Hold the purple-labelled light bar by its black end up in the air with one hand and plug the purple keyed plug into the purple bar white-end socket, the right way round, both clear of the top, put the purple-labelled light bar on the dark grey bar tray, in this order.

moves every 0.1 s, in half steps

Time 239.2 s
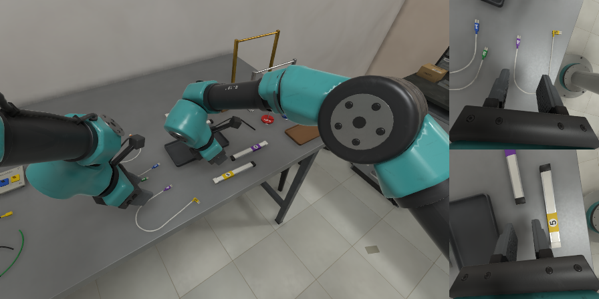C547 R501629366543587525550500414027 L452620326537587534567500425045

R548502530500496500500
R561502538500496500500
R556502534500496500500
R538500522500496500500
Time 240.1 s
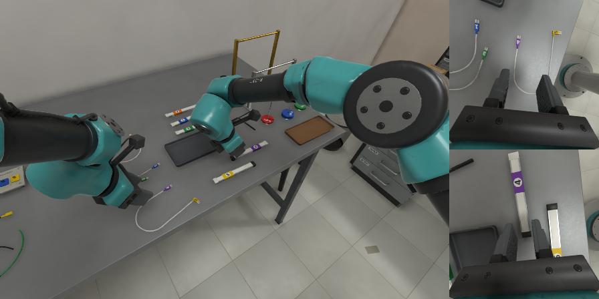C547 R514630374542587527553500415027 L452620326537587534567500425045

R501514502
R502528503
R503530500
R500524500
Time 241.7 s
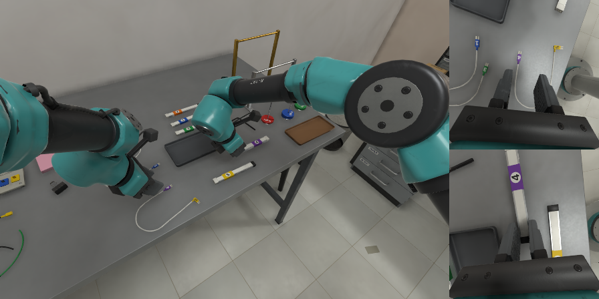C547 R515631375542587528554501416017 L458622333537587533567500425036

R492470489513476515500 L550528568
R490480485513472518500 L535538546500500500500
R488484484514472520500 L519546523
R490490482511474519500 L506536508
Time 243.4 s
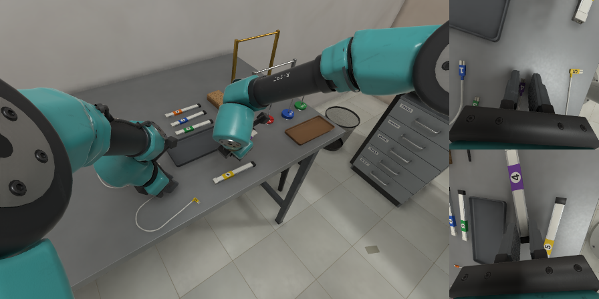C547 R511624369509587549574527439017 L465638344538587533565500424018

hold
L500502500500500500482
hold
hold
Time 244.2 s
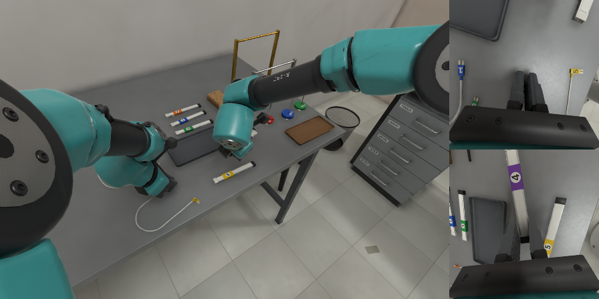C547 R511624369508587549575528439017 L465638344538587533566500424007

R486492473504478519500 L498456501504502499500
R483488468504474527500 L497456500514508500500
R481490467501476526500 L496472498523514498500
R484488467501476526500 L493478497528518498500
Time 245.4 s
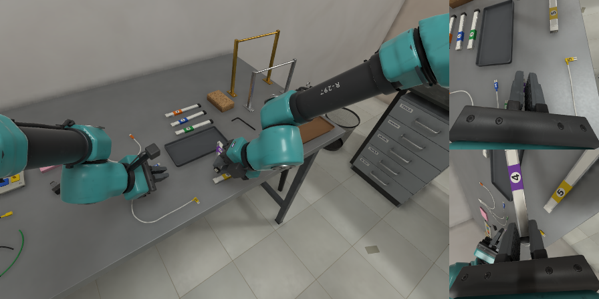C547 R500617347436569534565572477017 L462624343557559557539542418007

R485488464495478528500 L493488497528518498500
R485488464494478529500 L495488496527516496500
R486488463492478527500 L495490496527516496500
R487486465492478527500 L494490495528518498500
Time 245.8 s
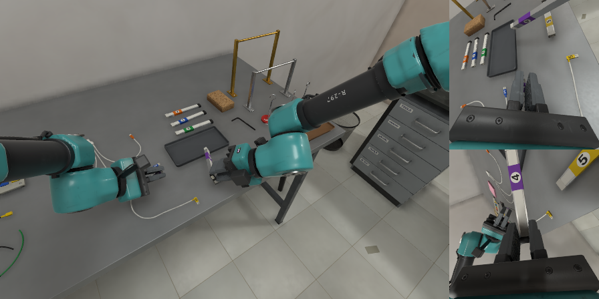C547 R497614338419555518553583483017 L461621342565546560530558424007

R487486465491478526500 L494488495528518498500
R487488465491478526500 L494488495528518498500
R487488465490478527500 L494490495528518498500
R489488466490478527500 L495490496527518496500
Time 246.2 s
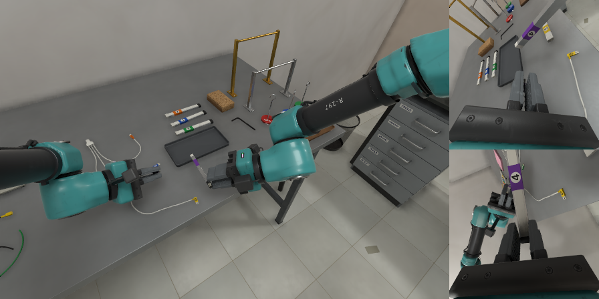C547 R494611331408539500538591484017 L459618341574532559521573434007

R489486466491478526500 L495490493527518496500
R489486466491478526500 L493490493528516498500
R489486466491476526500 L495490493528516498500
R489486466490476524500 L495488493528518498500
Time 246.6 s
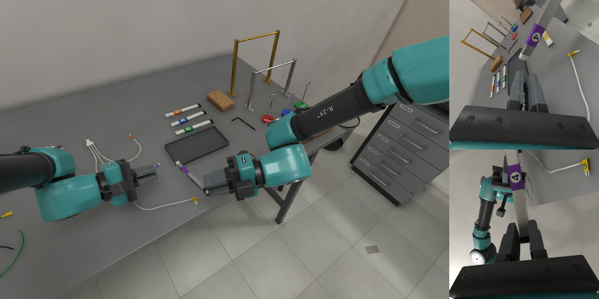C547 R492608323404520482523596483017 L458616339582519554514584448007

R490488465490476524500 L494488492528518498500
R491488467490476524500 L495490493527516496500
R494488470492476523500 L495490493527518496500
R495492479493484515500 L494490492528518498500
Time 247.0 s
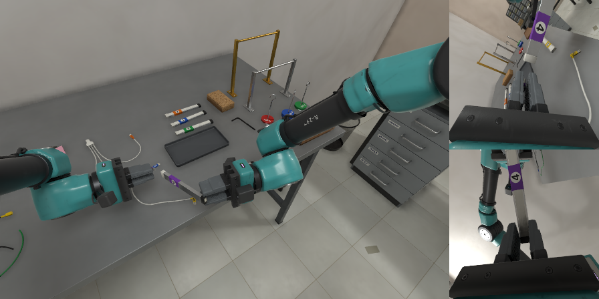C547 R490605316407502464511597479017 L457614337589507545510593465007

R496496491496492508500 L498490490526516499500
R498498497 L504490488520514498500
L509490489515510497500
L509494491
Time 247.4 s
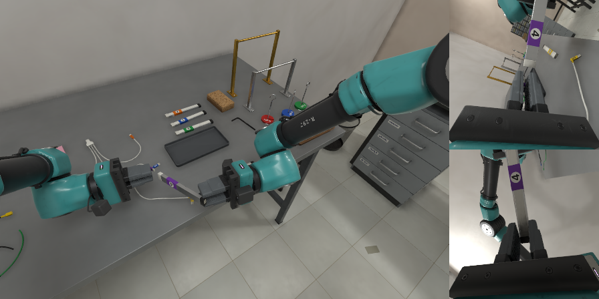C547 R490605316407500462509597478017 L458612335593500538509597478007

L507498495
hold
L500500500
L500500500501500502500
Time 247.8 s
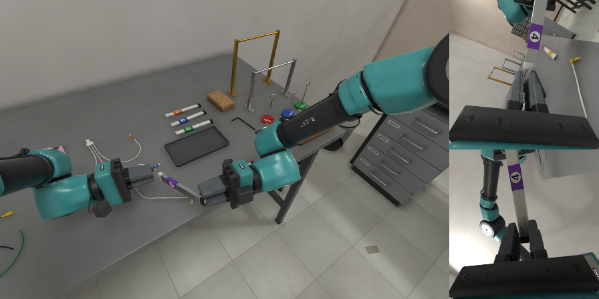C547 R490605316407500462509597478017 L458612335593500538509597478007

L500500500
hold
hold
hold
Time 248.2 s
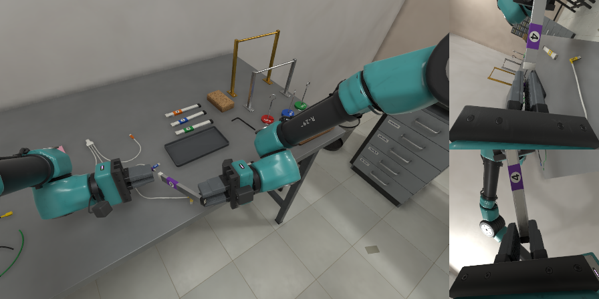C547 R490605316407500462509597478017 L458611335593500538509597478007

hold
hold
hold
hold
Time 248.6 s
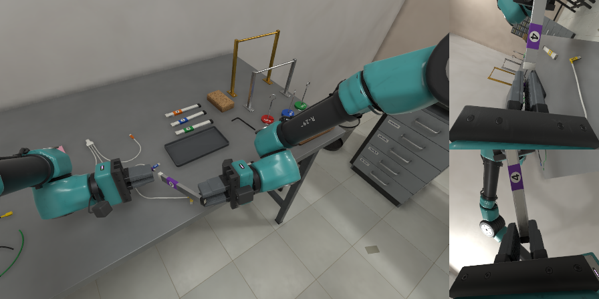C547 R490605316407500462509597478017 L458611335593500538509597478007

hold
L507500495500502497500
L512500489
L512500489
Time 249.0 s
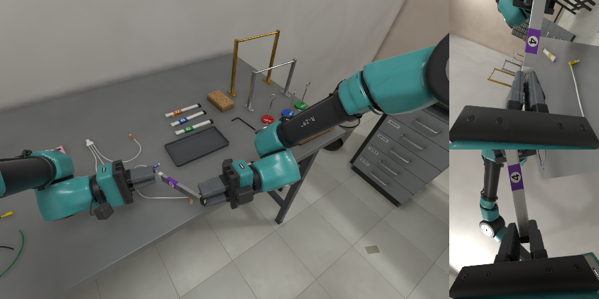C547 R490605316407500462509597478017 L460612333593499537510597478007

L508498494
hold
L502500499
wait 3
L502500499502500499500
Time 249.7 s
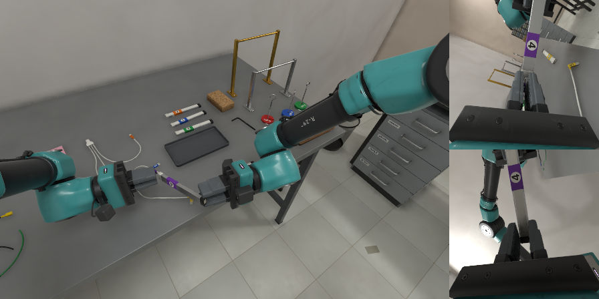C547 R490605316407500462509597478017 L461611333593499537510597478007

L505500497
hold
L502498499
L502500499
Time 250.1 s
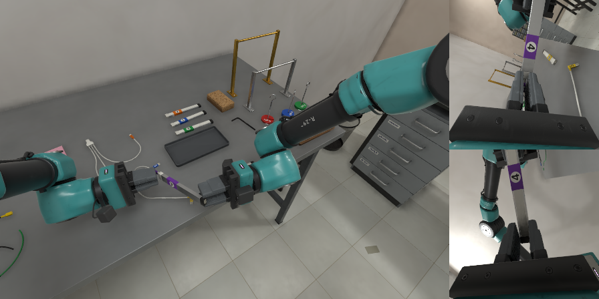C547 R490605316407500462509597478017 L461611332593498537510597479007

hold
L502500499
L502498499
L503498498
L505498497
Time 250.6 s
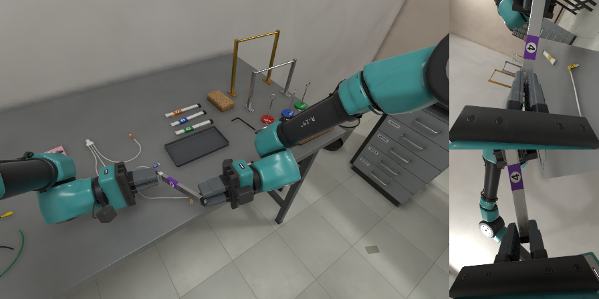C547 R490605315407500462509597478017 L462611332593498537510597479007

L507498495
L508498494
L508500494
hold
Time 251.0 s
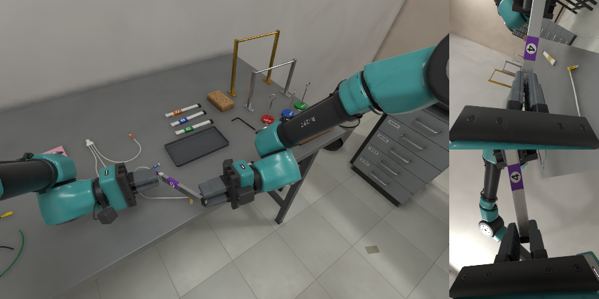C547 R490605315408500461509597478017 L462611331592499538510597479007

hold
hold
L508498494
L511496492
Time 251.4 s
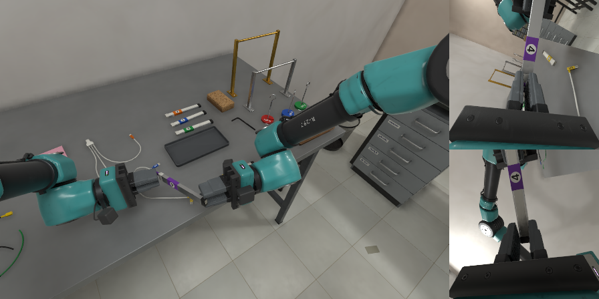C547 R490605315408500461509597478017 L462611331592499538510597479007

L514496492
L516498491
L514498492
L514496492
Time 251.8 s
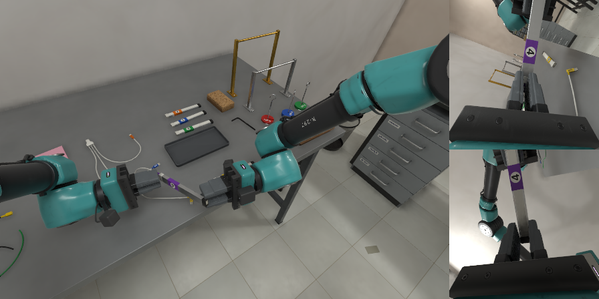C547 R491605315408500461509597478017 L463611330592499539510597479007

hold
L511498495
L504500499
L501502504
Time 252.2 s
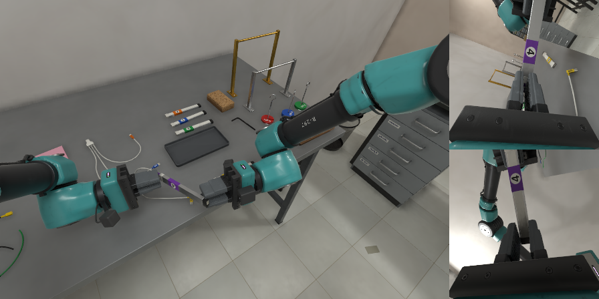C547 R491605315408500461509597478017 L463610330592499539510597479007

L497502507
L495502506
hold
L497502502
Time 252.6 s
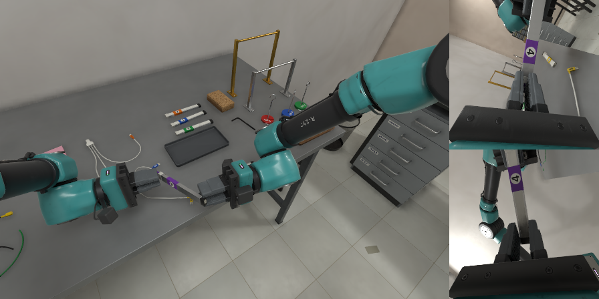C547 R490605316407500463509597478017 L463611331593498537510597479007

hold
hold
hold
L497502502500500500519
hold
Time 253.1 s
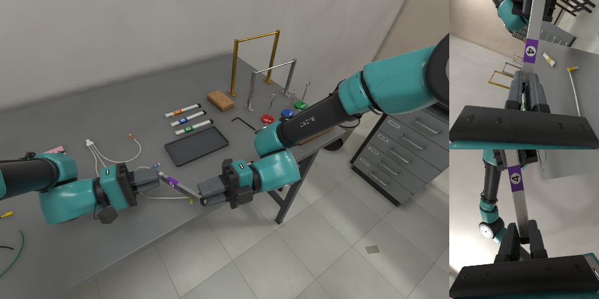C547 R490605316407500463509597478017 L462611331593498536510597479014

hold
hold
hold
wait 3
L485498486500500500509
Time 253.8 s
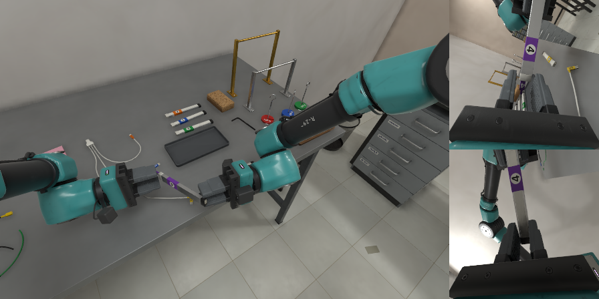C547 R490605316407500462509597478017 L462611331593498537510597479026

L469496470500500500514
L457492467
R501500504503498500500 L451488469500500500507
R502504520514492500500 L442482470
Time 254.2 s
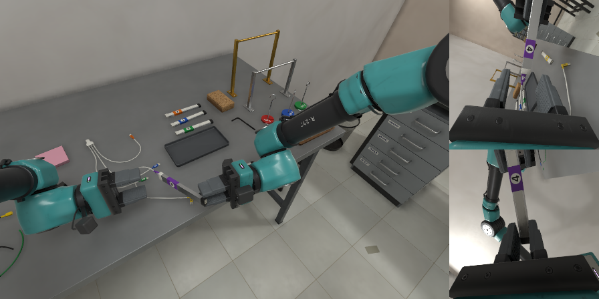C547 R490605316408500462509597479017 L454609325593498537510597479044

R504510537526486499500 L434478473500500500505
R502512545532484500500 L430474474
R502510545532484500500 L431474475
R503510547533482499500 L454480483
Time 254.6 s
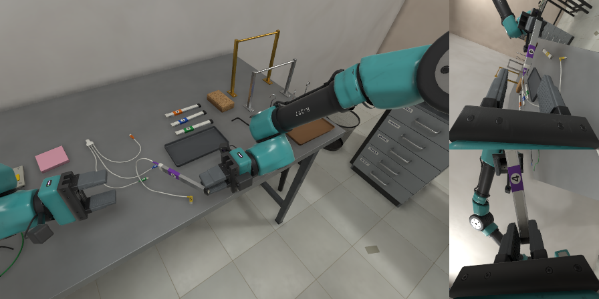C547 R491607325413510452510599502017 L439604319593498537510597479049

R503512547532482497500 L478492493
R505512548533482499500
R503512547532484500500 L497500500
R503512547532484500500
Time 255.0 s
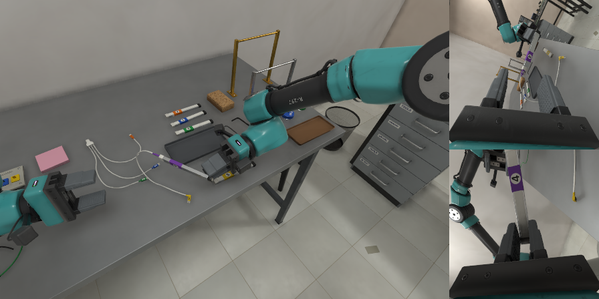C547 R492610335420523445509596527017 L436603318593498537510597479049

R503512547532484500500
R505512548533482499500
R505514548533482499500
R505512548533484499500
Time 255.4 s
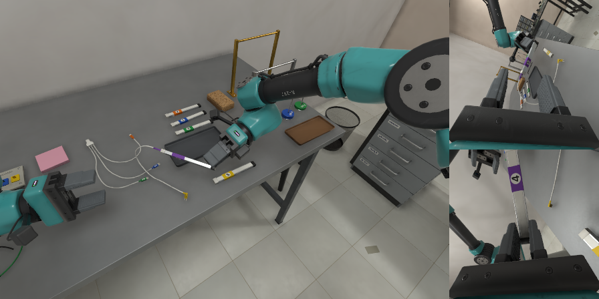C547 R493613346428538442504586551017 L436603318593498537510597479049

R503512547532484500500
R505512548532482500500
R504512551533482499500
R504512551533484499500
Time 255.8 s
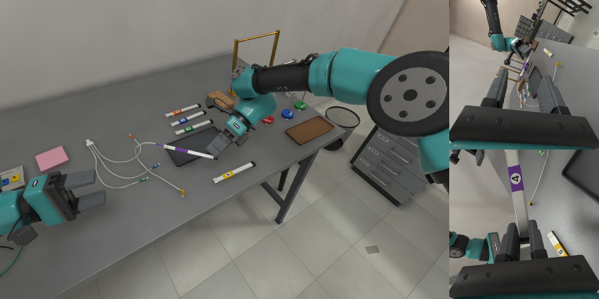C547 R494615357435552444497571570017 L436603318593498537510597479049

R503514549532484500500
R505512548532484500500
R504514551533482499500
R504512551533482499500
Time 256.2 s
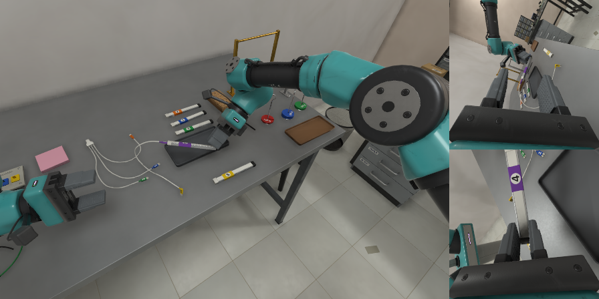C547 R495618368443565451487552584017 L436603318593498537510597479049

R503514549532484500500
R504512551533484499500
R504514551533482499500
R502514552533482499500
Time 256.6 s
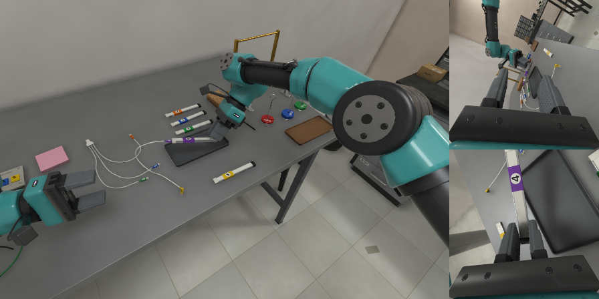C547 R495620379449577461475530592017 L436603318593498537510597479049

R502516552532484500500
R502516552533484501500
R503518549532484500500
R502528540526486499500
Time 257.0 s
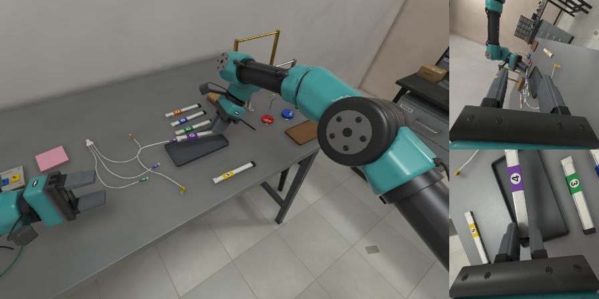C547 R496624390453584474463508593017 L436603318593498537510597479049

R500536532519490499500
R500528517510496500500
R501514504
hold
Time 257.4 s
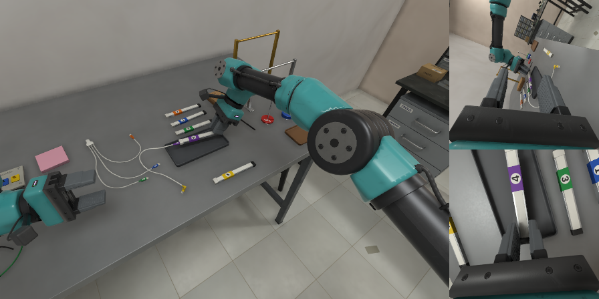C547 R496629395455587479459500591017 L436603318593498537510597479049

R500502500500500500500
hold
R500500500
hold
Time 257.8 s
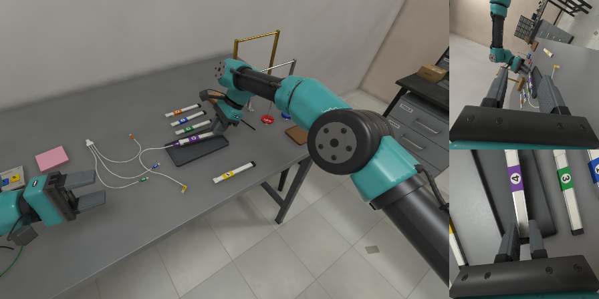C547 R496630395455587479459500591017 L436603318593498537510597479049

hold
hold
hold
hold
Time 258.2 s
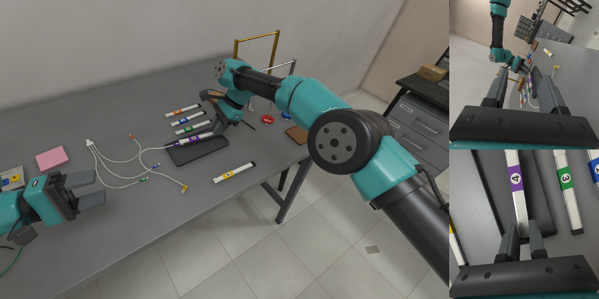C547 R496630395455587479459500591017 L436603318593498537510597479049

hold
hold
hold
hold
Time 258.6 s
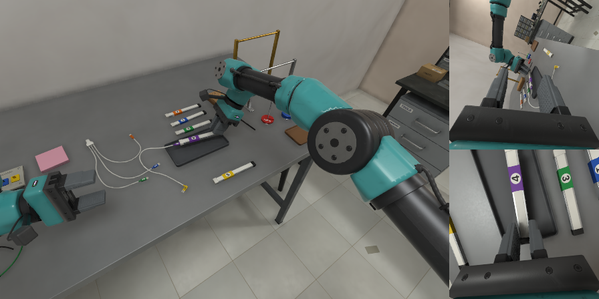C547 R496630395455587479459500591017 L436603318593498537510597479049

hold
hold
hold
hold
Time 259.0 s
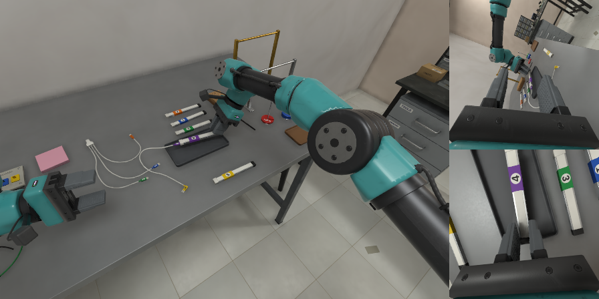C547 R496630395455587479459500591017 L436603318593498537510597479049

hold
hold
hold
hold
